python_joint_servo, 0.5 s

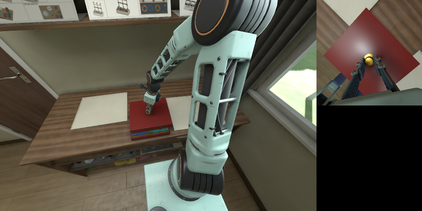R joints 17 24 30 123 -8 29 -44, 446 102 161, 10 15 -98, 87 -50 1, 28. Torso joints 382. Base. Camera -4 121 734, 63 -12 -77, -18 -98 0
arm.servo_j([0.300, 0.411, 0.519, 2.153, -0.138, 0.503, -0.761])
arm.gripper.move(0.028)
torso.move(0.382)
base.move(0.000, 0.000, 0.000)

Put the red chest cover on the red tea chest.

arm.servo_j([0.238, 0.459, 0.479, 2.204, -0.177, 0.409, -0.710])
arm.gripper.move(0.000)
